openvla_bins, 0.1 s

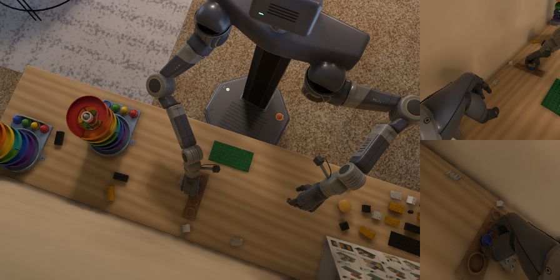R -56 219 1491, 13 24 96, -25 95 -21, 14, tips 15 26 124, 16 66 125, 7 43 71, -10 40 63, -21 40 57. L 310 202 1237, -24 9 97, 68 -69 23, 23, tips 15 -21 124, 15 -73 125, 6 -43 74, -10 -40 66, -22 -39 59. Base. Camera 2250, 0 -21 -98

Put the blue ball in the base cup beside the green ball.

128 127 122 128 128 128 0 128 128 128 128 128 128 128 128 128 128 128 128 128 128 128 128 128 128 128 128 128 60 128 128 128 128 128 128 128 128 128 128 128 128 128 128 128 128 128 128
